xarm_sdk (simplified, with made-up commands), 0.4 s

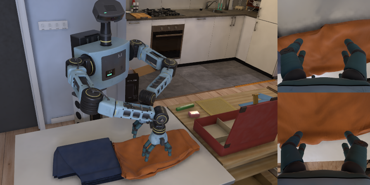R 554 -165 858, 1 0 -100, 52 85 0, 104, tips 19 -61 131, 19 60 131, -19 61 131, -19 -60 131. L 411 -73 860, 0 0 -100, 63 78 0, 104, tips 18 60 131, 19 -60 131, -19 -61 131, -19 61 131. Base. Camera 1030 -953 1677, -54 70 -47, 78 62 4
right.set_servo_cartesian([554.4, -165.3, 858.3, 179.8, 0.5, 148.7])
right.set_gripper_position(794)
right.move_thumb(18.8, -60.7, 131.1)
right.move_index(18.6, 59.8, 131.2)
right.move_middle(-18.6, 60.6, 131.2)
right.move_ring(-18.6, -60.5, 131.0)
left.set_servo_cartesian([411.4, -72.8, 860.0, -180.0, -0.3, 141.2])
left.set_gripper_position(791)
left.move_thumb(18.4, 59.9, 131.4)
left.move_index(18.6, -60.3, 131.1)
left.move_middle(-18.6, -60.7, 131.3)
left.move_ring(-18.6, 60.7, 131.2)
base.move(0.0, 0.0, 0.0)

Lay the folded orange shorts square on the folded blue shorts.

right.set_servo_cartesian([553.4, -166.1, 821.2, 180.0, 0.1, 148.6])
right.set_gripper_position(790)
right.move_index(18.6, 59.7, 131.2)
right.move_middle(-18.6, 60.5, 131.3)
right.move_ring(-18.6, -60.4, 131.0)
left.set_servo_cartesian([411.2, -72.7, 822.8, -180.0, 0.2, 148.0])
left.set_gripper_position(787)
left.move_index(18.6, -60.2, 131.2)
left.move_middle(-18.6, -60.6, 131.3)
left.move_ring(-18.6, 60.6, 131.3)
